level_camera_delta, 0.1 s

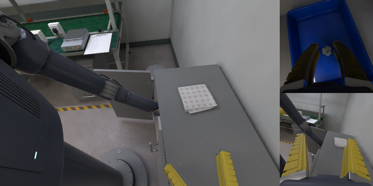R 99 377 67, -19 9 98, 98 -3 19, 110. L 202 917 391, 65 76 -9, -14 0 -99, 43. Camera 1406, -8 80 60, 100 10 0

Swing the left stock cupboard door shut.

R500500500 L470476503500509500499
